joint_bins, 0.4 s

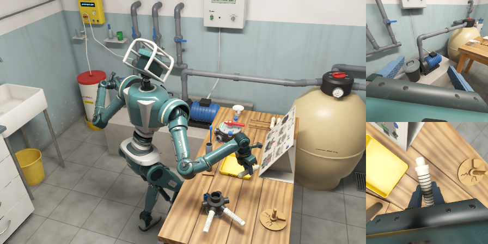R joints -50 48 76 110 -113 101 -15, 190 -627 933, 18 -13 -97, -16 -98 11, 24. L joints -45 17 84 120 117 -67 109, 213 536 1024, 97 -11 -20, -16 -94 -28, 110. Torso joints 372. Base. Camera -822 -1364 2058, 52 65 -55, 76 -65 -4

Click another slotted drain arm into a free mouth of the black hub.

112 77 162 152 120 131 107 0 128 128 128 128 128 128 128 255 128 128 128 128
